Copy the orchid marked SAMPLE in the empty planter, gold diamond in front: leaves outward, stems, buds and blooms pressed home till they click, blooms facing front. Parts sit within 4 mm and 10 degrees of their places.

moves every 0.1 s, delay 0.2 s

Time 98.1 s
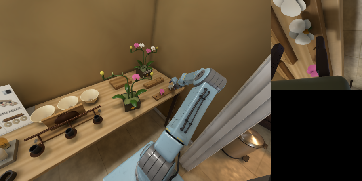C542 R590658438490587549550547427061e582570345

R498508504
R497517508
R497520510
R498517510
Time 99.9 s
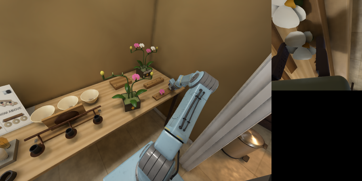C542 R588666444491586549550547427048e581577350

R500485500
R500468499
R497453493500501500500
R494450487500502500500
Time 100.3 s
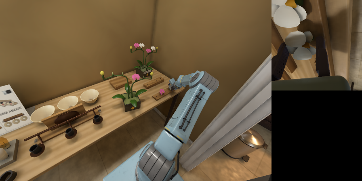C542 R588664443490586549550547427048e581576350

R491446483500503500500
R491446482500504500500
R491446482500504500500
R490447482499504500500e477464476
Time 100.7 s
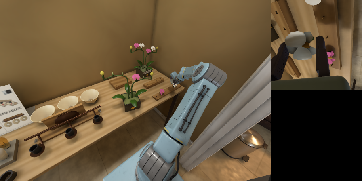C542 R586642439492586550548547426048e576560342

R490446481499504500500e475466476
R490446481500503500500e476470475
R490447481500503500500e477473474
R488451481500504501500
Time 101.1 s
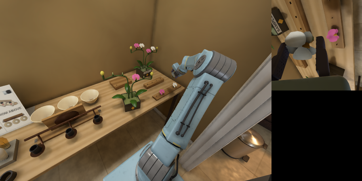C542 R582618431495586550543547423048e566544330

R480460480499504501500
R471471478499504500500
R460485476500504499500
R453495474500503500500
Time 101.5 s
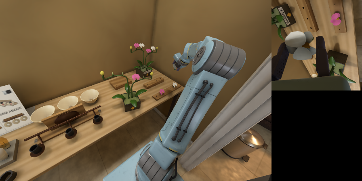C542 R576596422497586551539548421048e555533319

R450499474500503500500
R450500476500504500500
R448500480499504500500
R445500487499504500500
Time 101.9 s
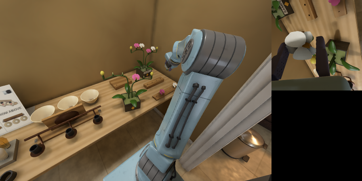C542 R556592411501586551535548419048e540524308

R444500495500504500500
R445501501500503500500
R454508503500502500500
R466514503500502500500
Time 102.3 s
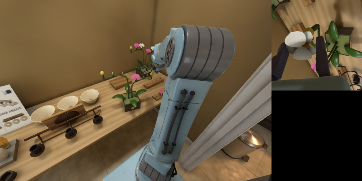C542 R532592405504586550529547417048e528521301

R481510501
hold
hold
hold
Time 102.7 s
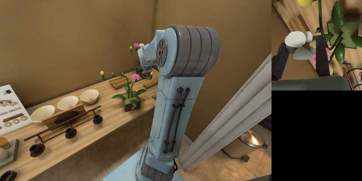C542 R517596406506586550527547416048e525521304

R500507501
R500513501
R500512501
R500508500
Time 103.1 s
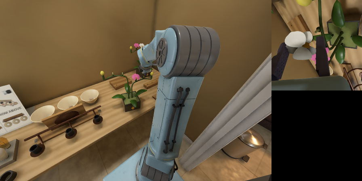C542 R517597406506586550527547416048e525522305

R500506500
R500506500
R500506500
R500507500
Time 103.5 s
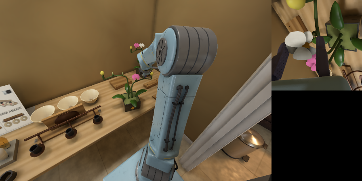C542 R517602406506586550527547416048e526522307

R500510501
R500511502
R500510502
R500508502
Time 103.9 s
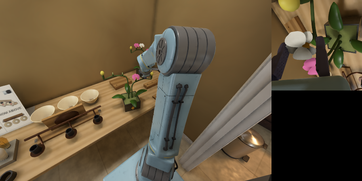C542 R517604406506586551527548416048e526522309

R500503501
R500498500
R500497499
hold
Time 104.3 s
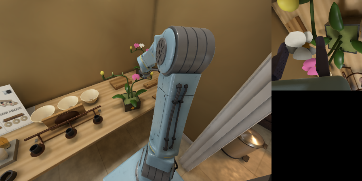C542 R516605406505586551527548417048e526522309

hold
R500497499500500500513
hold
hold
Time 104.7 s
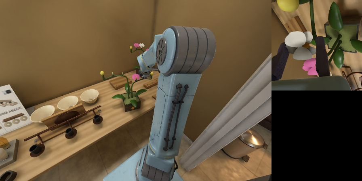C542 R517604406505586551527548416048e526522308

hold
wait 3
R500499499
R501492494
R501479487
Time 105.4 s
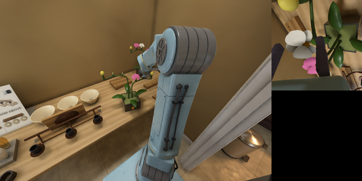C542 R517604406505586550527547416061e526522308

R511480492500499500500
R528493507499497500500
R542506520499496500500
R547510523500496500500
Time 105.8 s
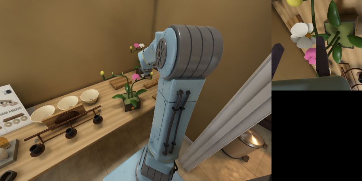C542 R519597403505586551528548417061e525521302

R546512523500496500500e532511524
R547517524500496500500
R545522523500496500500
R541526521500496500500
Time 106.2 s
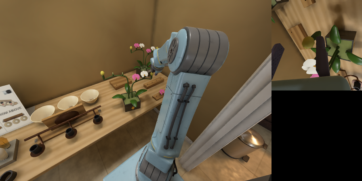C542 R538601412502586550533547418061e536524311

R540529520501496500500
R539531520501496500500
R539533520500496500500
R539533520500496500500
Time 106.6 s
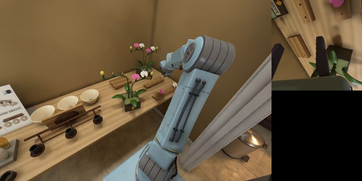C542 R557612421499586550538547420061e551532322

R538533519500496500500
R538534519500497500500
R538534519501497500500
R538534519501496500500
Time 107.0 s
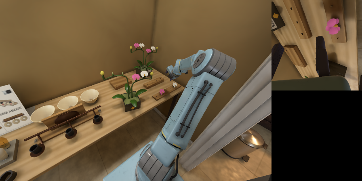C542 R574627430495587550543547423061e567545332

R538535519500496500500
R537535519500497500500
R533534519501497500500
R526535520501497500500
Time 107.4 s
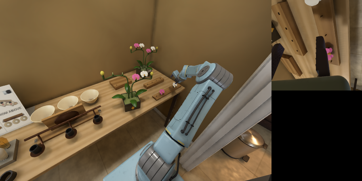C542 R591643438492587549547547425061e580563340

R514527515
R505512507
R501501501
hold
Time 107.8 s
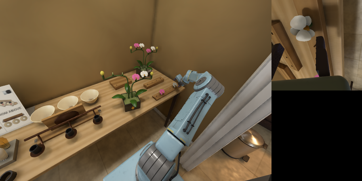C542 R602657446490587549550547427061e587582347

hold
R499509505
R498517510
R497521511
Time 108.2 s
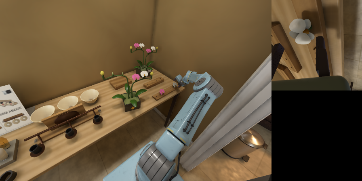C542 R602657446491586549550547427061e587582348

R497517510500500499500
R498510508
R497504506
hold
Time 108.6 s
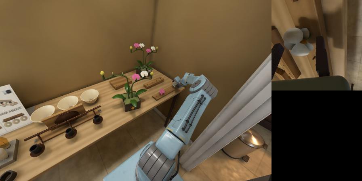C542 R601665451491587549550547427061e586589352

hold
R500500500500500500482
R500499500
hold
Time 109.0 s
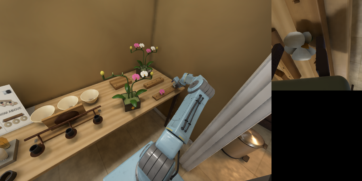C542 R601666452491587549550547427061e585591354

hold
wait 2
R500500500500500500490
hold
hold
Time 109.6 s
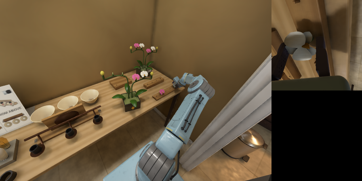C542 R601666452491587549550547427048e585590353

hold
hold
hold
R501484500
R500467499
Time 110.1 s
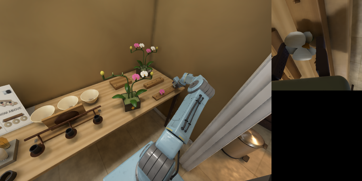C542 R601666452491587549550547427048e585590354

R497453497
R493450496500501500500
R491445496500502500500
R490443496500503500500
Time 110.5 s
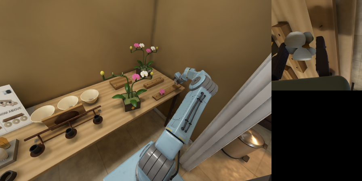C542 R600651451492586550550547427048e584583351

R489443495499503501500
R489443495499502501500
R489443495500502500500
R489443495500502500500
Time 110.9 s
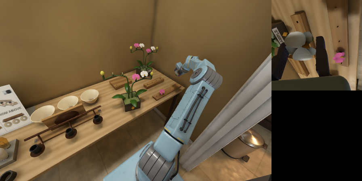C542 R595626449493587550546547425048e578568347

R489443495500503500500
R490444496500503500500
R488446495500502500500
R485450493500502500500
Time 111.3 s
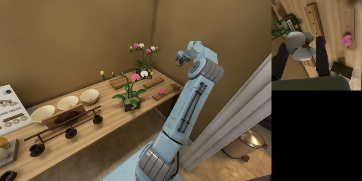C542 R591600447495586550543547423048e570557343

R478460489500502500500
R468473485499502500500
R458486480499503500500
R451495476500503500500
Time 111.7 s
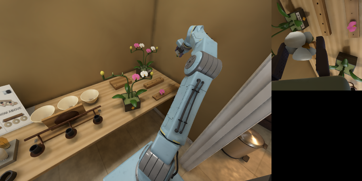C542 R582580443496586551541547422048e563549340

R449499475500502500500
R448500475500502500500
R448500475500502500500
R447500474500502500500
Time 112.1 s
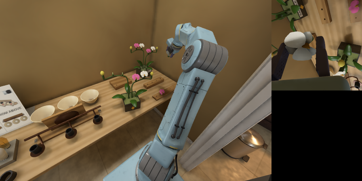C542 R561578433499586550538547420048e552535327

R449500475499503500500
R447500475499503500500
R447500475500502500500
R448500475500502500500
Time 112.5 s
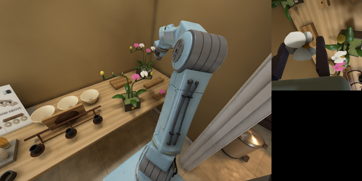C542 R538578422501586550535547419048e538526315

R448500475500502500500
R447499475500502500500
R448499475499503501500
R448500475499503500500
